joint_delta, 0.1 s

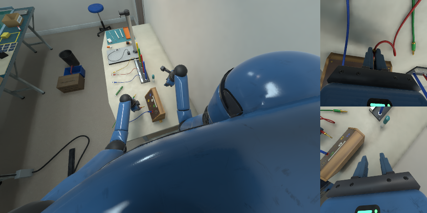R joints 21 6 119 12 -99 121, 517 -332 1040, 46 5 -88, 61 -74 28, 36. L joints -27 21 68 10 -79 -69, 520 -57 855, 7 -23 -97, 99 -8 9, 10. Torso joints 780. Camera 85 -31 1685, 39 -22 -90, -49 -87 0

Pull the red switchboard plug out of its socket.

L526499471552509494490
